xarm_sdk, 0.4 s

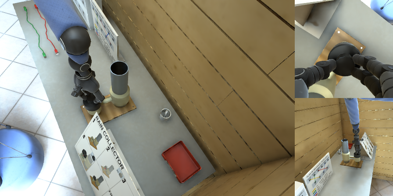R 487 -639 188, 0 0 -100, 6 100 0, 30, tips 0 -27 176, 15 27 177, -15 26 177. Base. Camera 178 -982 971, 49 12 -87, 43 -89 12
arm.set_servo_cartesian([487.1, -638.6, 187.7, -179.9, 0.0, 176.6])
arm.set_gripper_position(169)
arm.move_thumb(0.0, -26.5, 175.7)
arm.move_index(15.2, 26.7, 177.4)
arm.move_middle(-15.2, 25.6, 177.2)
base.move(0.0, 0.0, 0.0)

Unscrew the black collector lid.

arm.set_servo_cartesian([487.3, -637.9, 189.3, -179.7, -0.1, 223.1])
arm.set_gripper_position(85)
arm.move_thumb(0.0, 1.3, 163.8)
arm.move_index(15.2, 4.4, 169.6)
arm.move_middle(-15.2, 4.5, 169.4)
base.move(-0.1, 0.1, 0.0)
